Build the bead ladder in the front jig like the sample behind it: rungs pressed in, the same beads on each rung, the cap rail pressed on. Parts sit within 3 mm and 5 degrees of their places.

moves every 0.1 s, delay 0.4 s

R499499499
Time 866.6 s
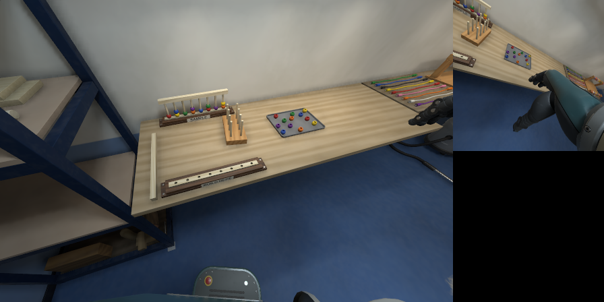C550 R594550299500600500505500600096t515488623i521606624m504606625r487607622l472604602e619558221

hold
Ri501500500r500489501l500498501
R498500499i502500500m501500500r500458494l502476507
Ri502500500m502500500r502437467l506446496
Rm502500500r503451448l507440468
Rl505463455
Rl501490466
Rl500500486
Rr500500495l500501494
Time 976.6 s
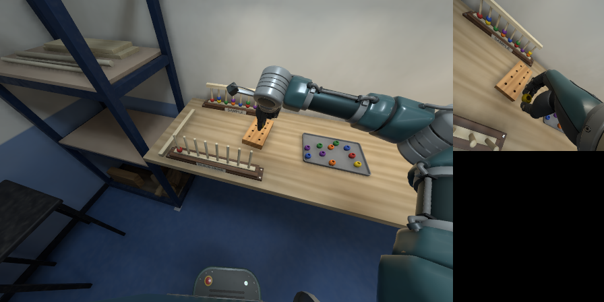C550 R525593360500600500534500594015t516532624i524561625m506562625r490543556l478542551e590547294

R441501495
R441501495e449499516
R442501495501499500500e449497512
R443500495e448499509
R446501496e449502506
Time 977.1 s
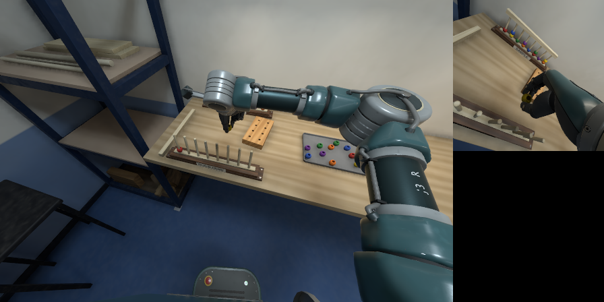C550 R495594359500600500532500595015t516532624i524561625m506562625r490543556l478542551e568546308

R454501496500499501500e456503503
R466501497e470500500
R480500498e482499499
Re492501500
R499499499
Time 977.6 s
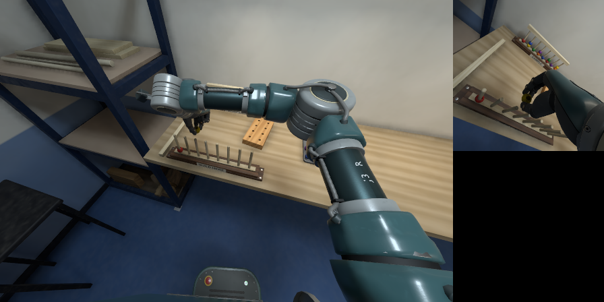C550 R466595357500600500531500595014t516532624i524561625m506562625r490543556l478542551e541546314

R501499499
hold
hold
hold
R501500500
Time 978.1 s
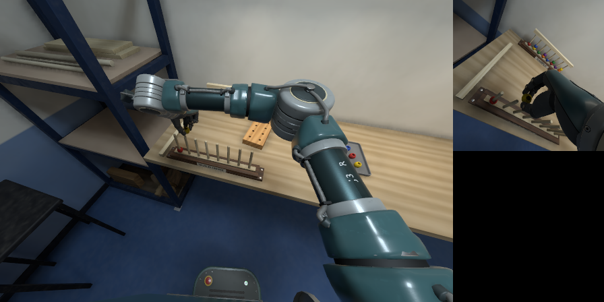C550 R459595357500600500531500595014t516532624i524561625m506562625r490543556l478542551e532546314

Rt500509497
hold
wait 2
R493506497
R488513495
R489515495
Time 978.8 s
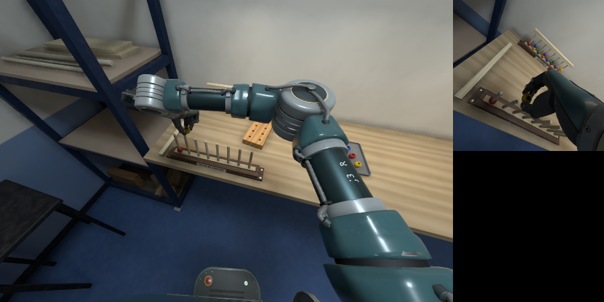C550 R459595357499600500531500595014t516532624i524561625m506562625r490543556l478542551e532546314

R495513498
R500515499
R501518499t500507498i500497499m500497499
R500513499t500502500i500499500m500499500
Rt500499500i500501500m500501500
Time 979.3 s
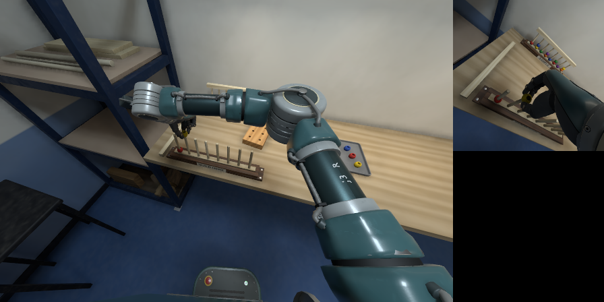C550 R456599356500600500530500595014t515532624i524561625m506562625r490543556l478542551e529548314

Rt500499500i500501500m500501500
R500499499t500498500i500502500m500502500
Rt500498500i500503500m500502500
Rt500496500i500504500m500504500
Rt500497500i500504500r500498504l500499503
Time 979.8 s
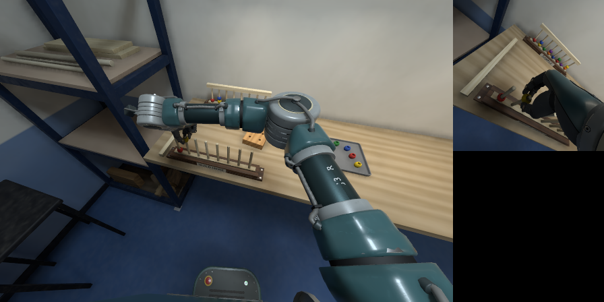C550 R456606356500600500531500595016t515531624i524562626m506563626r490543556l478542551e529552314

hold
Rr500498507l501498506
R500497499l500499503
R500480499r500500504l500500503
R504465499r500500502l500500502e503480499
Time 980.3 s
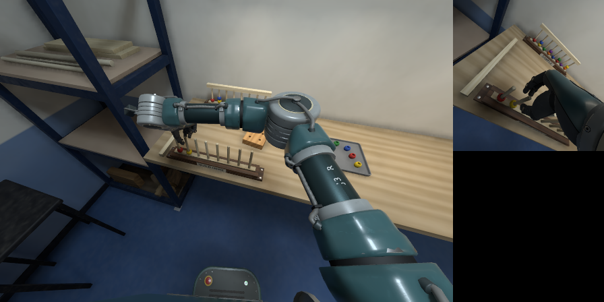C550 R456606356500600500531500595025t515526624i524566626m506567626r490542557l478542551e529552314

R523471500500501499500r500500502e520483500
R544488501500502500500e541492500
R557499503500503500500r500500501l501500501
R559500503500503500500
R558499502500503500500
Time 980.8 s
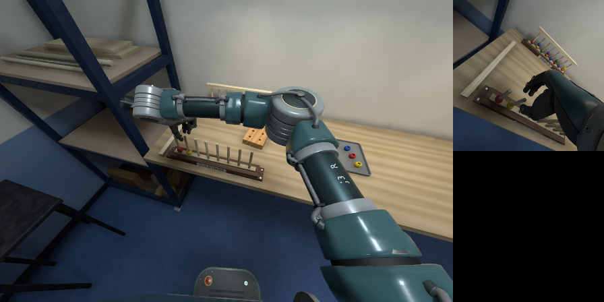C550 R456598356500600500531500595026t515526624i524568626m506568626r490541564l478540557e530548314

R557500501500504500500l500499501e549501489
R556500502499504499500e549498485
R556499502499503499500
R556499503500503500500
R556499503500503500500
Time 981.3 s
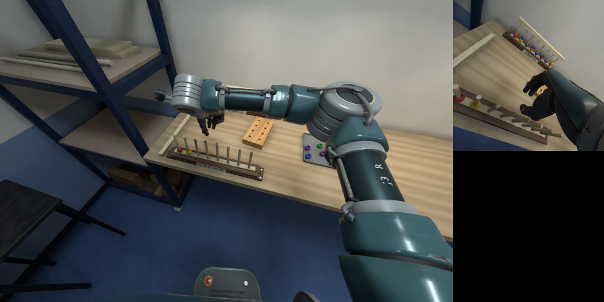C550 R486595358499600501536500593026t515526624i524568626m506568626r490540566l479540559e560546311

R556500502500503499500e542502475
R556500502500503499500e539500473
R556500502500503500500e537501471
R556500503500503500500
R556502503500503500500
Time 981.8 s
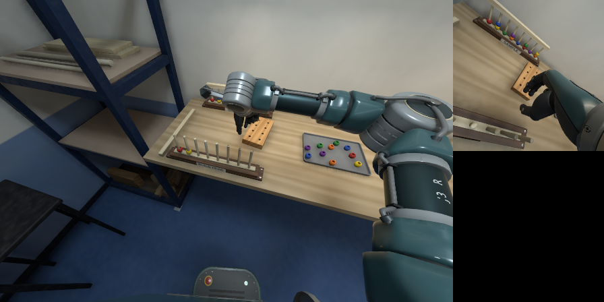C550 R514595359499600500541500591026t515526624i524568626m506568626r490540566l479539560e579547302

R556504502500504500500
R555507502500504500500
R555509503500503499500e522505471
R555513503500503499500e518504474
R554514503500503500500
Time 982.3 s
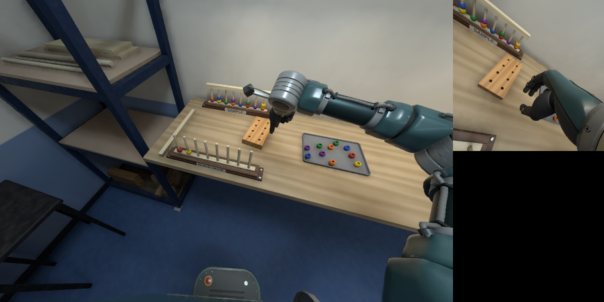C550 R544596360500600500546500589026t515526624i524568626m506568626r490540566l479539560e598549287

R553517502500503500500
R553518502500503500500
R553518502500503500500
R553517503501503500500
R553517503501504499500e506504488
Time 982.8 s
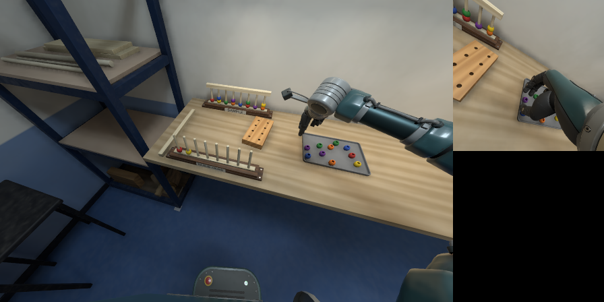C550 R574602362500600500551500586026t515526624i524568626m506568626r490540566l479539560e609552272

R553518502500504499500e504501491
R552517502500503500500
R552518502500503500500
R551517502501503500500
R546515502501503500500
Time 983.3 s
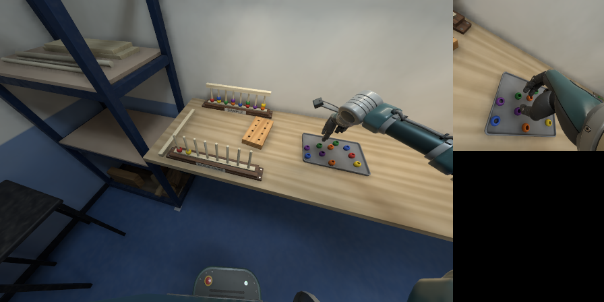C550 R605612363500600500556500583026t515526624i524568626m506568626r490540566l479539560e613556263

R535511501
R523507501500502499500
R511503500
hold
hold
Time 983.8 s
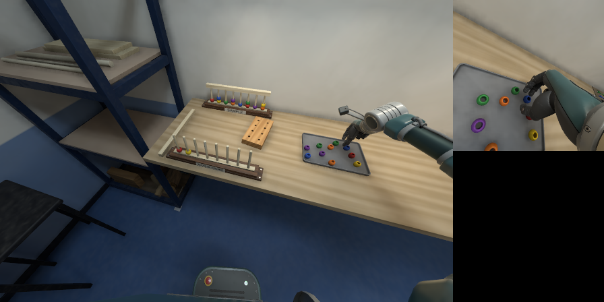C550 R630621364499600500560501580026t515526624i524568626m506568626r490540566l479539560e613559262

hold
hold
hold
hold
R497499499
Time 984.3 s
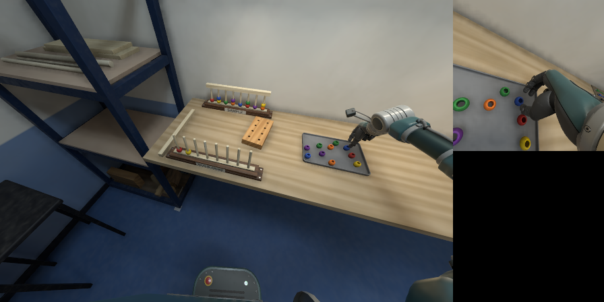C550 R636623365500600500562500579026t515526624i524568626m506568626r490540566l479539560e613560264

hold
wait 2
R499506498
R499514497
R499517497
R499515498
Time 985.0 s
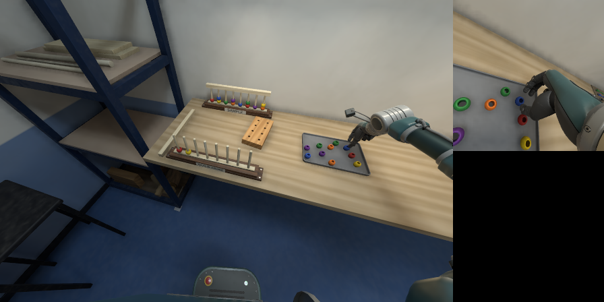C550 R636623365500600500562500579026t515526624i524568626m506568626r490540566l479539560e613560264

R499510499
R499505499t500503500i500496500m500497500
R499501499t500505500i500494500m500494500
R498500499i500494500
R498500499t500504500i500494500m500494500
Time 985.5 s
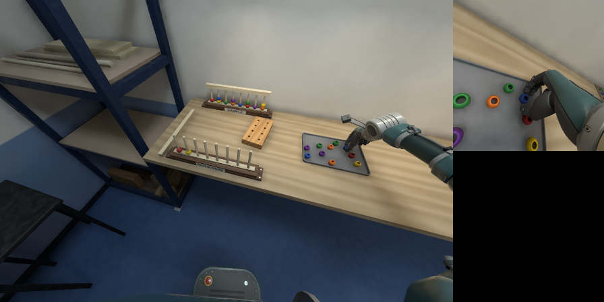C550 R636630364500600499562500579026t515526624i524568626m506568626r490540566l479539560e612562264

Rt500499500i500499500m500494500
Rm500497500
Rt501507498i499495498m500499498
R499497498t501512497i499494498m500498498r500500497l501500497
R499488498t501510498m500499499e501495500
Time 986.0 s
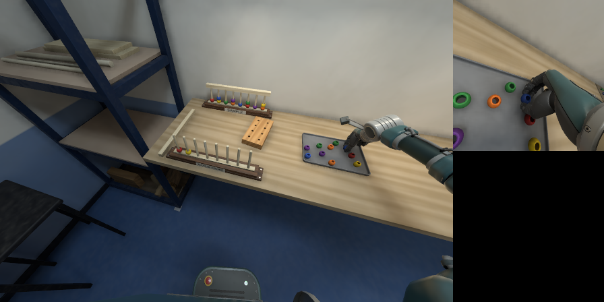C550 R636631364500600500562500579016t515529625i524561626m506560626r490540566l479539560e612562265

R496478498t501509498m500497499r500500497e502491498
R481476498501499500500t501510497i499493498r500500497l501500497e502492495
R464478497500498500500m500496498e502494496
R452480496500497500500t501511497r500500497l500501498e502493497
R447479496500497500500r500500497l500500498
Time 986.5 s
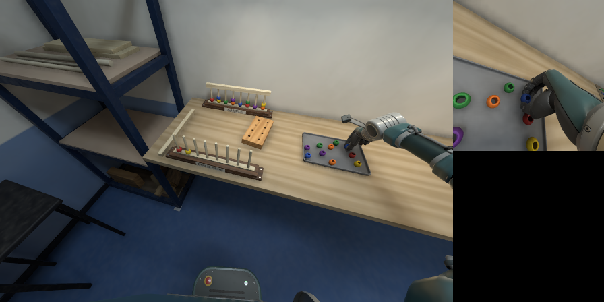C550 R636626364500600500562500579015t515531624i524561626m506560625r490540563l479539557e613559264

R446476496500497500500t501513496i498492497m500495498l500501498
R445476497500496500500t502514496i498491497r500501498l500501498
R445478496500496500500r500501498
R446477496500497500500l500501499
R446477496499497500500r499501499e493492514
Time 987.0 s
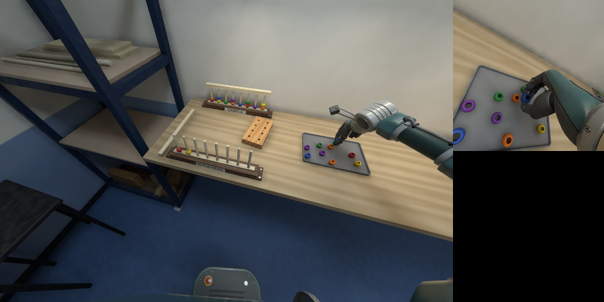C550 R615617363500600500558500581014t515531624i525561626m506559625r490540559l479539553e614557261

R445477497499497500500e491490518
R445477496500497500500e490491519
R445478496500497500500r500501499l500501499e488492521
R445479496500497500500e485491524
R444482496500497500500e483490525
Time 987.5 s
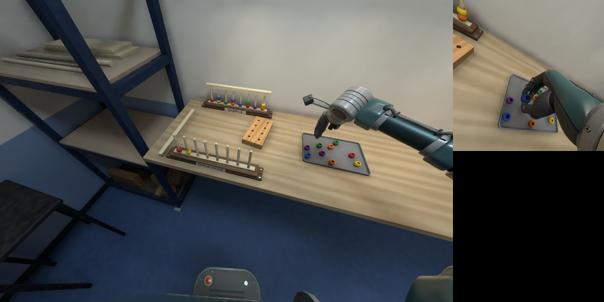C550 R584604362500600500553500585014t515531624i525560625m506559625r490542557l478541551e611553268

R443486496500496500500
R442489496499496500500
R442494496499497500500
R442498496500497500500e472496529
R441500496500497500500e469497529
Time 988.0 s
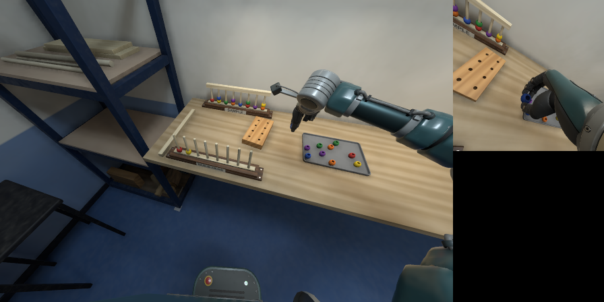C550 R558595361500600501549499587014t515531624i525560625m506559625r490542556l478542551e605549278

R441500496500497500500e465498529
R441501496500497501500e463498527
R441501496501496501500e460497525
R441501496501496500500
R441501496500497500500
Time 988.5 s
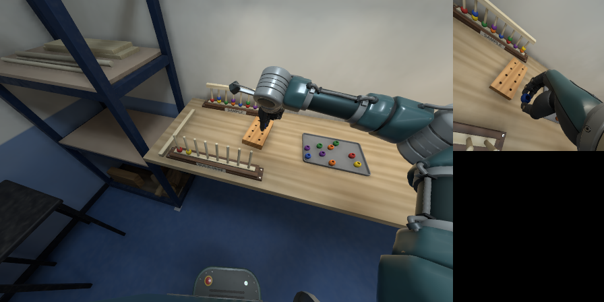C550 R528593360500600500543500590014t515531624i525560625m506559625r490542556l478542551e590547294

R441501496500497500500
R442501496500497500500e452499516
R442501496501497500500e449498513
R442501496501497500500e448500510
R444501496500497500500e452500506
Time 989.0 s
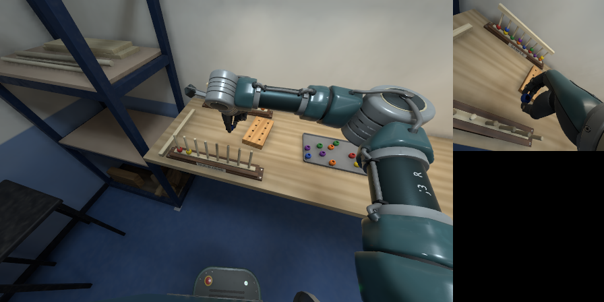C550 R494594359500600500537500593014t515531624i525560625m506559625r490542556l478542551e564546309

R449501496500497501500
R460501497t503514496r500501500
R473500497501498500500
R487499498
hold
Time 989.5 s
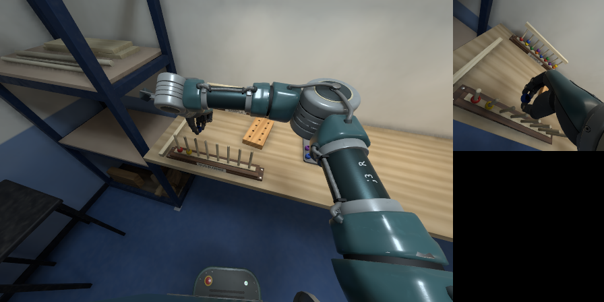C550 R468595358500600500533500594014t515531624i525560625m506559625r490542556l478542551e543545314

hold
hold
R500500499
R500501499
R501501499
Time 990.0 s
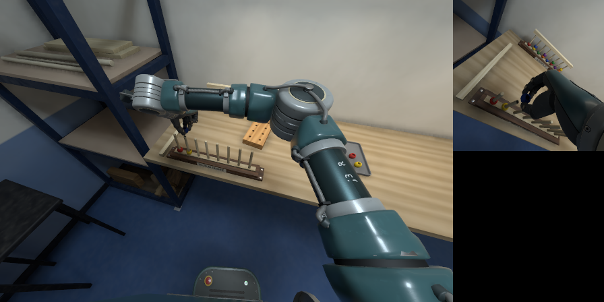C550 R458595357500600501531499595014t515531624i525561625m506559625r490543556l478542551e531546314

hold
hold
hold
R494505497
R490511495
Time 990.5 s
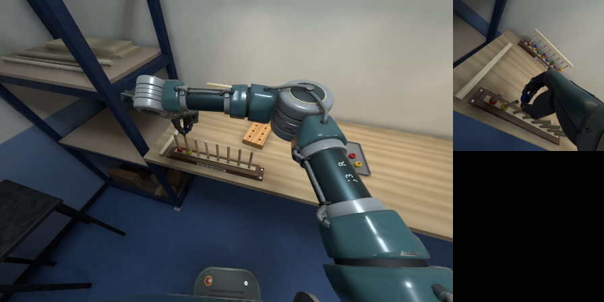C550 R459595357500600501531499595014t515531624i525561625m506559625r490543556l478542551e532546314

R492513495
R496512497
R500515499
R500518499t502511497i498493498m500497499
R500513499t501504499i499498499m500499499
Rt500499500i500501500m500501500
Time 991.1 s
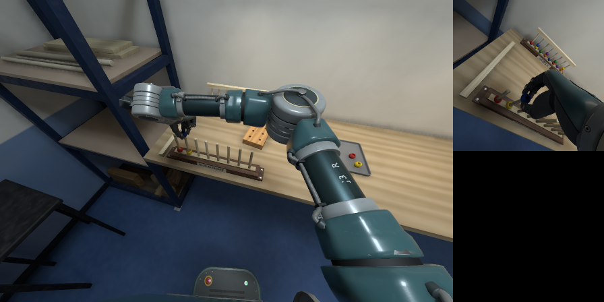C550 R456599356500600501531499595014t515531624i525561625m506559625r490543556l478542551e530548314

Rt500499500m500501500
Rt500498500i500501500m500502500
Rt500498500i500502500m500502500
Rt500495500i500506500m500506500r500499501l500499501
Rt500497500r500500503
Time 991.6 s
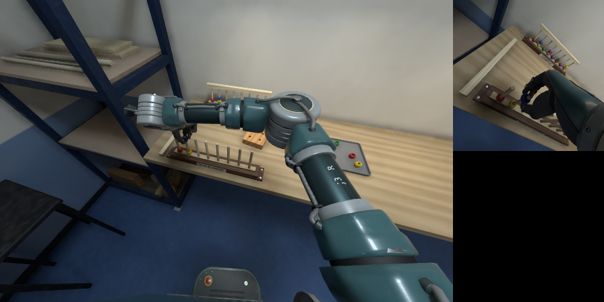C550 R456605356500600501531499595016t515530624i524562626m506560625r490543556l478542551e529552314

Rt500499500m500504500r500499504l500499504
Ri499501500r500497504l501497505
R500497499m500501500r500498505l501498506
R500480499r500500504e501486499
R504465499r500501503l500501503
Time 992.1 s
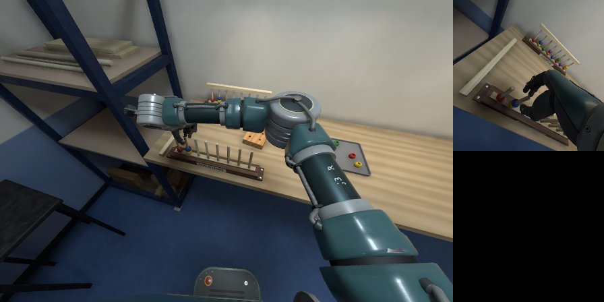C550 R456605356500600501531499595027t515525624i525568626m506567625r490542559l478541552e529552314

R522471501500502500500r500500502l500500502
R543489503499503500500
R555499505499504500500r500499501e548500499
R557501504500503500500e549500496
R555500504500503500500r500500501e550498492
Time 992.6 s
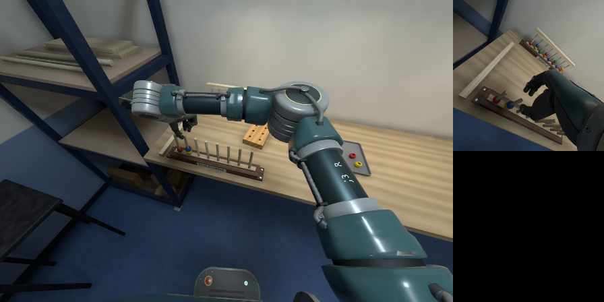C550 R458596356500600501531499595027t515526624i524568626m506568625r490541564l478539559e530547314

R555500504500503500500
R555499504500504500500
R554500504500504499500
R554500505500504499500
R554500505499504500500e541500480
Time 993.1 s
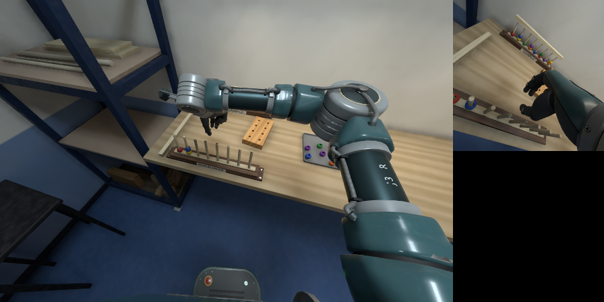C550 R486595359499600500537500593027t515526624i524568626m506568625r490540566l478539560e553545312

R555500504499503500500
R554500504500503500500
R554503504500504499500
R553506504500504499500e533504474
R553510504500504500500e531505473
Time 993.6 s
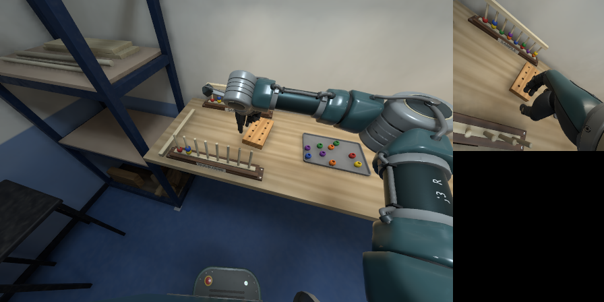C550 R515595361499600500543500590027t515526624i524568626m506568625r490540566l478539560e577547303

R553512505500504500500e527506474
R552516505500504500500
R551518504500503500500
R551520504500503499500
R550520504500504499500
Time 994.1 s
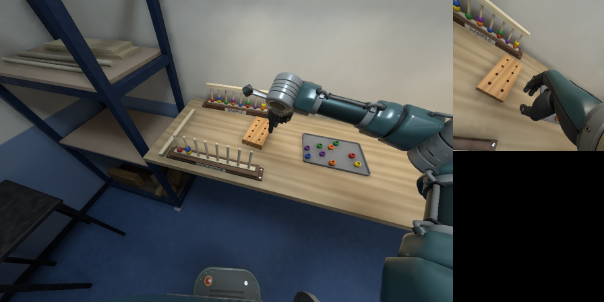C550 R544599363499600500549500587027t515526624i524568626m506568625r490540566l478539560e595549290

R550521504500504500500e513506481
R550521504501504500500
R550520504501504500500
R549520504500503500500
R547519504500503500500
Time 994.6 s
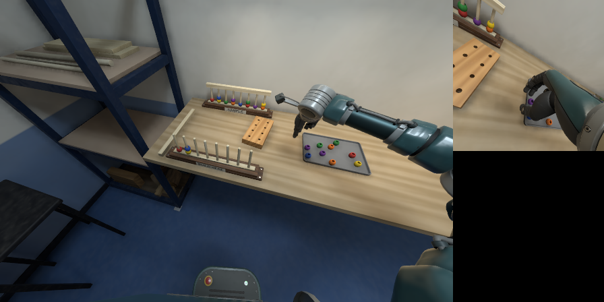C550 R574610366500600499555501583027t515526624i524568626m506568625r490540566l478539560e606554276

R543518503500503500500
R533513502501503499500
R522508501
R510503500
R503501499500500500500e500497500
